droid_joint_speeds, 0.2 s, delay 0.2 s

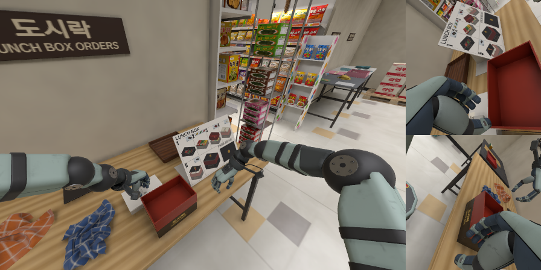R joints 118 12 32 73 -4 -60 -101, 527 -56 174, 0 0 -100, -39 92 0, 30, tips 13 18 104, 18 60 106, 3 61 105, -10 61 102. L joints 159 36 9 127 21 4 -31, 470 252 217, -1 -1 -100, -99 17 1, 26, tips 12 -20 105, 18 -59 105, 3 -59 105, -11 -59 102. Torso joints 743. Base. Camera 146 4 695, 83 6 -56, 7 -100 0

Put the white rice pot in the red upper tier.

[0.02, 0.01, 0.00, 0.04, 0.00, 0.02, 0.00, 0.63, 0.000, 0.000, 0.000, 0.000, 0.000, 0.000, 0.000, 0.000, 0.000, 0.000, 0.000, 0.000, 0.02, 0.00, 0.00, 0.02, 0.01, 0.01, 0.01, 0.68, 0.000, 0.000, 0.000, 0.000, 0.000, 0.000, 0.000, 0.000, 0.000, 0.000, 0.000, 0.000, 0.000, 0.142, 0.216, 0.56]
